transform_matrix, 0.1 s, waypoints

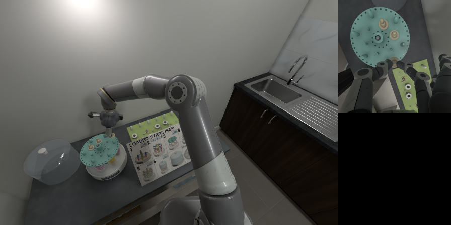R 522 493 256, -2 26 -97, 100 10 0, 9, tips 0 -17 176, 30 115 164, 0 15 178, -30 119 162. Base. Camera 22 155 906, 71 -1 -70, -2 -100 0
matrix: -0.094 0.995 -0.024 0.522 0.962 0.097 0.255 0.493 0.256 0.001 -0.967 0.256; gripper: 0.009; thumb: 0.000 -0.017 0.176; index: 0.030 0.115 0.164; middle: 0.000 0.015 0.178; ring: -0.030 0.119 0.162
base: 0.000 0.000 0.000

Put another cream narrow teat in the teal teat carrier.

matrix: -0.052 0.999 -0.013 0.506 0.965 0.054 0.256 0.520 0.256 0.001 -0.967 0.248; gripper: 0.000; thumb: 0.000 -0.016 0.175; index: 0.030 0.116 0.164; middle: 0.000 0.011 0.176
